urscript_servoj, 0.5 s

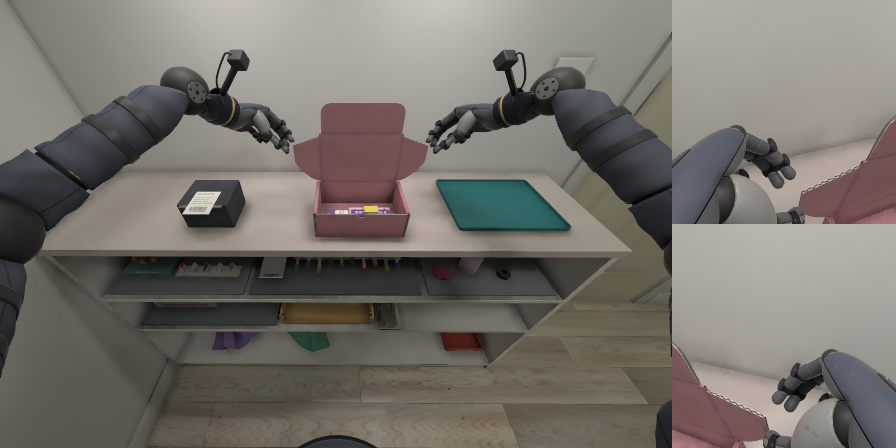R joints 84 53 -62 73 95 -61 33, 684 -287 998, 5 63 -78, 100 -8 0, 25, tips 15 27 124, 23 67 125, 6 68 125, -10 40 66, -21 39 60. L joints 92 30 -77 68 93 -53 44, 712 67 999, -5 -63 -78, -100 8 -1, 26, tips 15 -26 124, 23 -68 125, 6 -67 125, -10 -40 67, -21 -39 59. Torso joints 550. Base. Head -5 43. Camera 134 -7 1268, 73 -6 -68, -8 -100 0
servoj([1.4585, 0.9246, -1.0827, 1.2683, 1.6654, -1.0690, 0.5841]) # right
rq_move(187) # right
set_thumb([0.015, 0.027, 0.124]) # right
set_index([0.023, 0.067, 0.125]) # right
set_middle([0.006, 0.068, 0.125]) # right
set_ring([-0.010, 0.040, 0.066]) # right
set_little([-0.021, 0.039, 0.060]) # right
servoj([1.6095, 0.5278, -1.3366, 1.1786, 1.6264, -0.9204, 0.7705]) # left
rq_move(186) # left
set_thumb([0.015, -0.026, 0.124]) # left
set_index([0.023, -0.068, 0.125]) # left
set_middle([0.006, -0.067, 0.125]) # left
set_ring([-0.010, -0.040, 0.067]) # left
set_little([-0.021, -0.039, 0.059]) # left
set_torso([0.550])
set_base([0.000, 0.000, 0.0000])
set_head([-0.0787, 0.7465])

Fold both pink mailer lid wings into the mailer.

servoj([1.4574, 0.9240, -1.0818, 1.2642, 1.6662, -1.0688, 0.5802]) # right
set_ring([-0.010, 0.040, 0.065]) # right
servoj([1.6078, 0.5210, -1.3358, 1.1683, 1.6262, -0.9191, 0.7660]) # left
set_base([0.000, 0.000, -0.0002])
